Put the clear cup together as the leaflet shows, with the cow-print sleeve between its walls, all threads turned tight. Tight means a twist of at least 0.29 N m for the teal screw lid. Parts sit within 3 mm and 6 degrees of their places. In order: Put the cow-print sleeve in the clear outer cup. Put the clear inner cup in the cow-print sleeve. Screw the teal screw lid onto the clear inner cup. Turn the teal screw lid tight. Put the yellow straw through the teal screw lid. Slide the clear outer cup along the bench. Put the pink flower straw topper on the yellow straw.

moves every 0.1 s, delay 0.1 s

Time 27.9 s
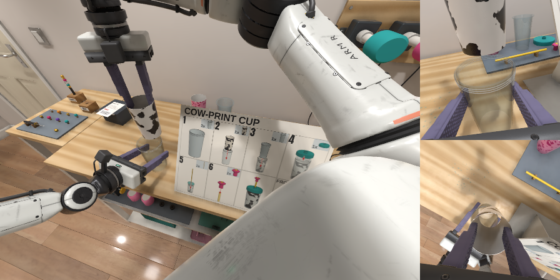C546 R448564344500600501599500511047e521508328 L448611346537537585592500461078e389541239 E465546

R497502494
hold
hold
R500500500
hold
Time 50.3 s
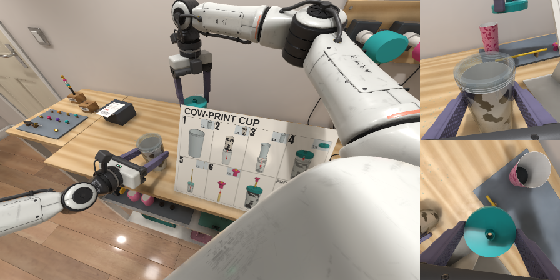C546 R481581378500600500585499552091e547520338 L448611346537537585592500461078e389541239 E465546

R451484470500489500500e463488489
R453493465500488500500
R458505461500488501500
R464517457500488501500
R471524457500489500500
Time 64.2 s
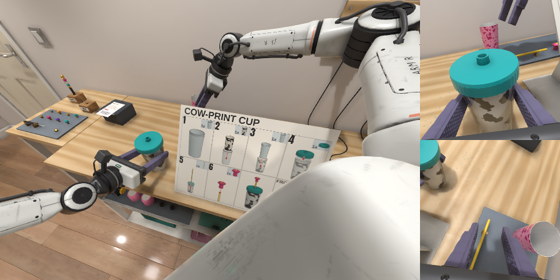C546 R487594384454588511504489599044e579522334 L448611345537537585592500461078e389541238 E465546

R546530489497509510493e551532473
R543529490497508509500
R538525492497507508497
R529519493497505506500
R520513495497503504500
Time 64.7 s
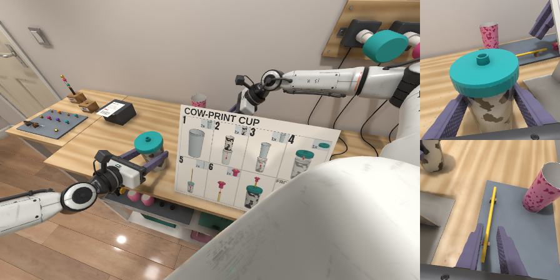C546 R511609379441579516521497598026e604537320 L448611345537537585592500461078e389541238 E465546

R510507498499501502500
hold
R500500499500500500500
hold
R500501500499500500497
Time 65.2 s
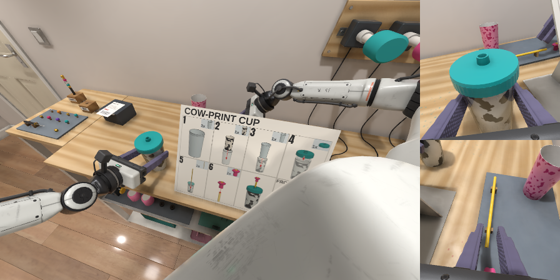C546 R516613377438577516524500597026e609539316 L448611346537537585592500461078e389541239 E465546

R500511500
R501521499
R502524499
R501522500
R500514500
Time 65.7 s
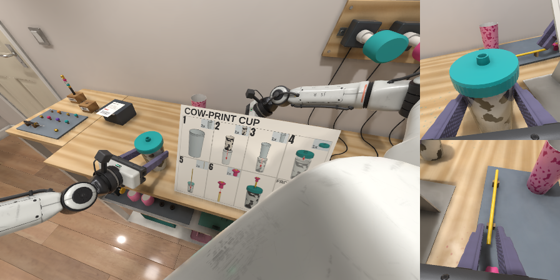C546 R516620377438577515524501597023e607539317 L448611345537538585592500461078e389541239 E465546

R500506500501500500477
hold
hold
hold
R501499500
R501488500
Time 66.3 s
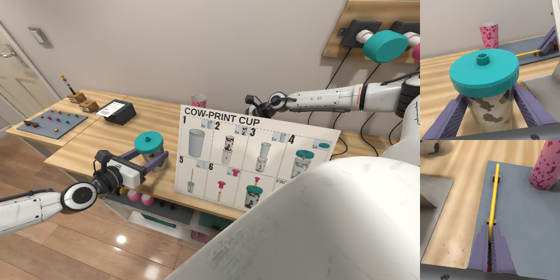C546 R516624377437576516524500597007e606540318 L448611346537537585592500461078e389541239 E465546

R499476500
R497468500
R494464499501498499500
R485459498511489497500
R476455499522480495500
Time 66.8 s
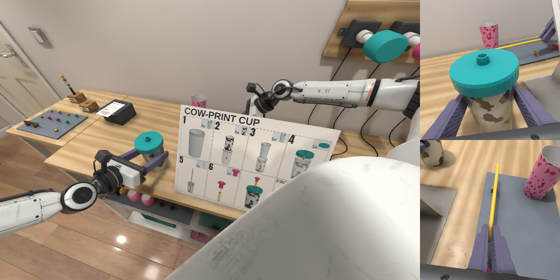C546 R515611377438577516523499597007e609539315 L448611346537537585592500461078e389541239 E465546

R469451498528474493500
R465449497530471491500
R463449497531471490500
R463449497531472490500
R463449497530472489500
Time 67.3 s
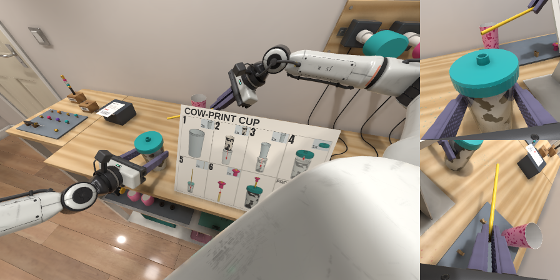C546 R499584376439575525473451583007e604535320 L448611346537537585592500461078e389541239 E465546

R462449495531472487500
R460452491532471486500e472472515
R459456485533470485500e468469513
R457462478533470484500e466470511
R456469471533470482500e463470509
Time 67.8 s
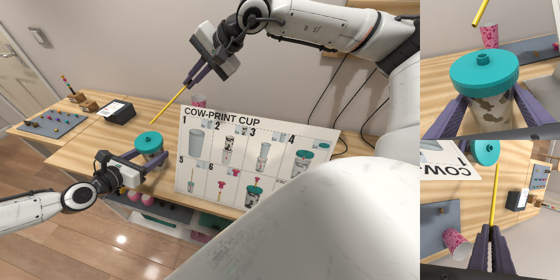C546 R477557371441572537428433515007e589521328 L448611346537537585592500461078e389541239 E465546

R456476465533471482500e460468505
R457482461531473482500
R460488461528475482500
R464492463525478484500
R473495470519483487500e466478493
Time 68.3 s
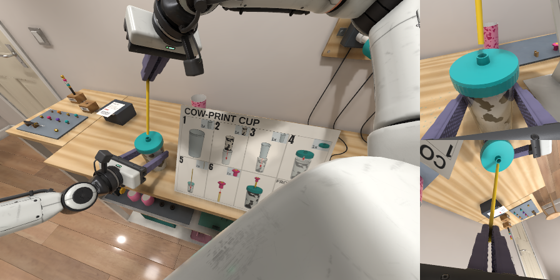C546 R454545352443567548422475442007e566504331 L448611346537537585592500461078e389541239 E465546

R482496479513489491500
R491498490506494496500
hold
hold
hold
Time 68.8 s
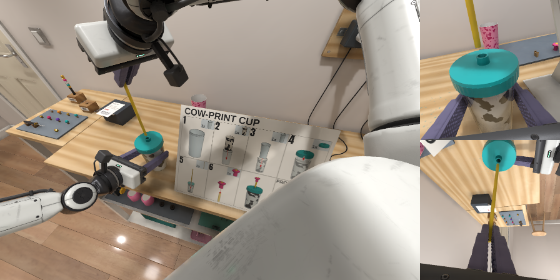C546 R445543342443564551433500426007e556497328 L448611346537537585592500461078e389541239 E465546

hold
R499503499500500499500
R499505499500500498500
R499506499
R500506500
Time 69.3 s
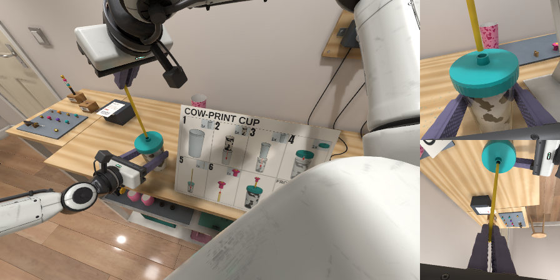C546 R445545342444565551433501426007e555497328 L448611346537537585592500461078e389541239 E465546

R500508500
R500511500
R500518500
R500527500
R500541500e493512507
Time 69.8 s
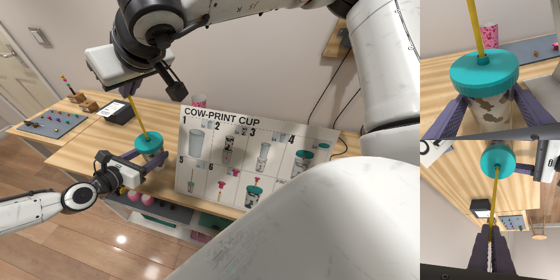C546 R445552342444565551433501426007e554499330 L448611346537537585592500461078e389541239 E465546

R500552500e488516508
R500551500500500499500
R501544500
R501534499
R500525499
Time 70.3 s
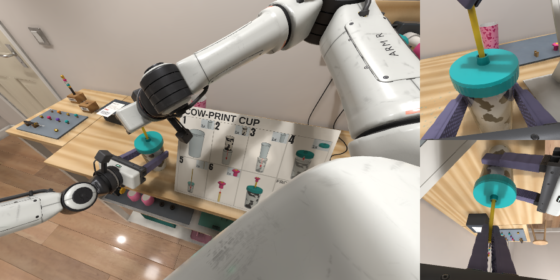C546 R445577342445566551433501426007e548509335 L448611345537537585592500461078e389541239 E465546

R500514500
R500506500500500500523
hold
hold
hold
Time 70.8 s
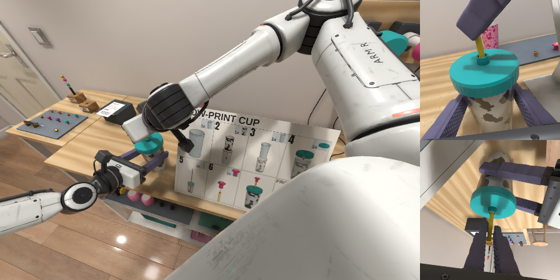C546 R445582342445565551433501426023e547513336 L448611346537538585592500461078e389541239 E465546

hold
hold
R500498501
R500488500e503491497
R500477500e506486495
R502470503e511484494
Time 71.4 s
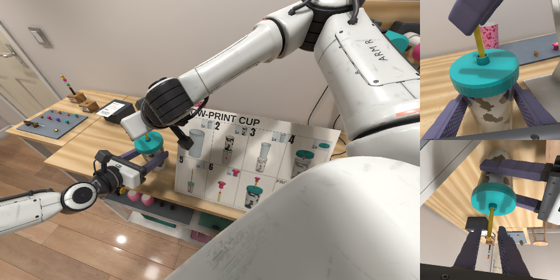C546 R445579342445565551433501426030e547512336 L448611345537538585592500461078e389541239 E465546

R505469509499500500500e515485493
R514479521496500497500
R523493534494500493500
R528506542492500492500
R531513545492500491500
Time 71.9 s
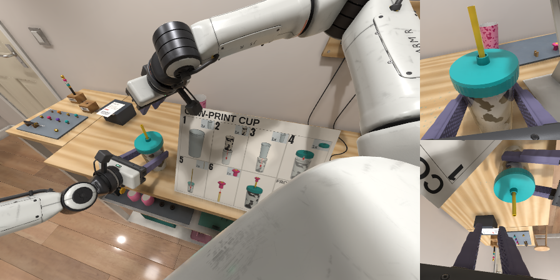C546 R452569353449572547433501426030e558507334 L448611345537538585592500461078e389541239 E465546

R532516546492500491500e519511501
R534516545492500491500e514510501
R537518541492500491500e512512502
R542521535492500490503e510512502
R546525527492500490500e511512501
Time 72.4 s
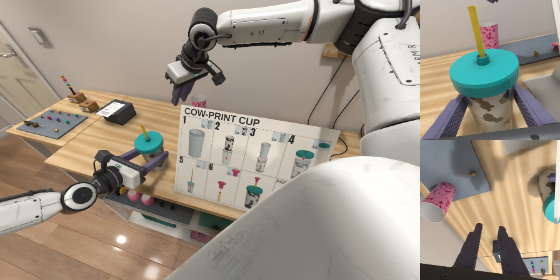C546 R471578377463586534433500426030e568514335 L448611345537538585592500461078e389541239 E465546

R549527519491500490506e513512500
R552529509491500490500e517511498
R553529501492501490504
R553530494492501490500
R552531490492500491503
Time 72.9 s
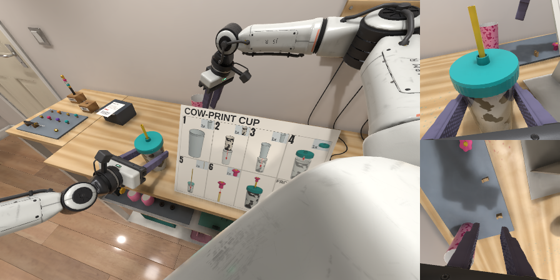C546 R499593383480596518433500426040e577520334 L448611345537538585592500461078e389541239 E465546

R551530488492500491500
R551529488492500491500
R547527489493500492500
R543524490494500493503
R533518492495500494500
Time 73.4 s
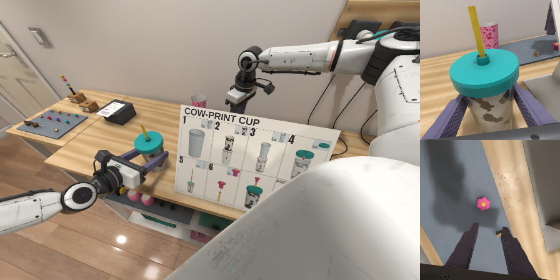C546 R527609377495600504433500426045e588527330 L448611345537538585592500461078e389541239 E465546

R522512495496500496500
R511506498
hold
R500500500500500499500
hold
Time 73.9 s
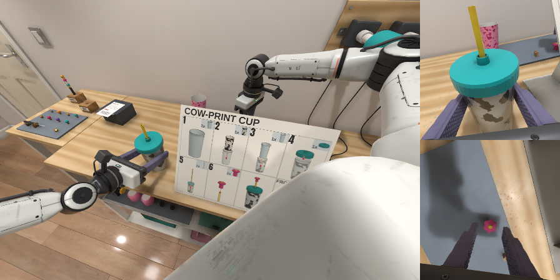C546 R535614375499600500433499426046e592530329 L448611346537538585592500461078e389541239 E465546

R500501500500500500497
R499509500
R498517500
R499520501
R500518501
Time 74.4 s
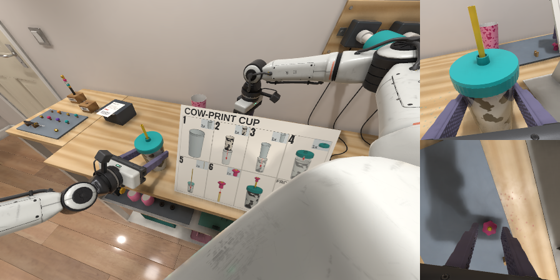C546 R534619375500600500433500426043e591531330 L448611346537538585592500461078e389541239 E465546

R500512500
R499506500501500500472
hold
hold
hold
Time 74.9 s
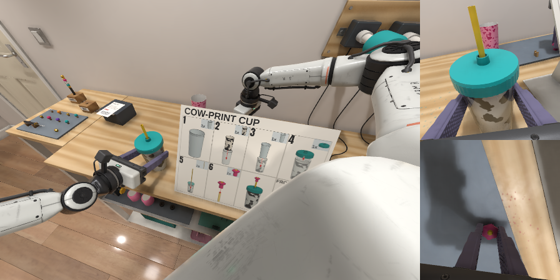C546 R534623376500600500433500426026e590532330 L448611346537538585592500461078e389541239 E465546

R500499500
R500489500
R499478500
R494471499
R486468497
R472467495
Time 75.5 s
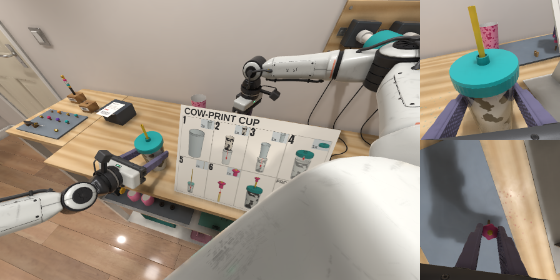C546 R532613375500600501433500426026e591530329 L448611346537538585592500461078e389541239 E465546

R459467494
R453467493
R452467492
R452467492
R451467493e461480506
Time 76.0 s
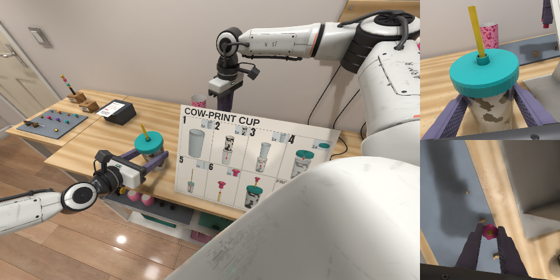C546 R509595371500600500433501426026e577522335 L448611346537538585592500461078e389541239 E465546

R451467493e458480504
R452467492e457481501
R452469491
R451470488
R450475483
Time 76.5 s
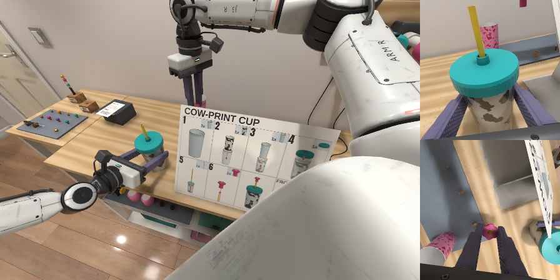C546 R482577367500600500433500426026e553512336 L448611346537537585592500461078e389541239 E465546

R450480478500500500500
R452487471
R454493467
R459499465
R466503467
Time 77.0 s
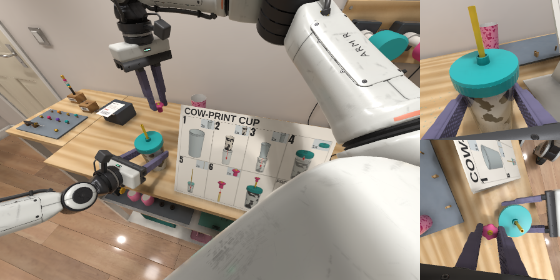C546 R456569352501600500433501426026e529508331 L448611346537537585592500461078e389541239 E465546

R475505473
R484504481
R492503491
hold
R500500500
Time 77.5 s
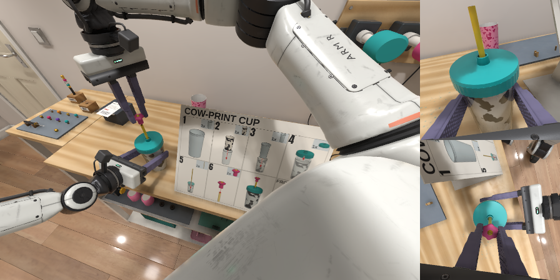C546 R446571341501600500433500426026e520508327 L448611346537537585592500461078e389541239 E465546

hold
hold
R501502500
R501504500
R500505500
R500505500
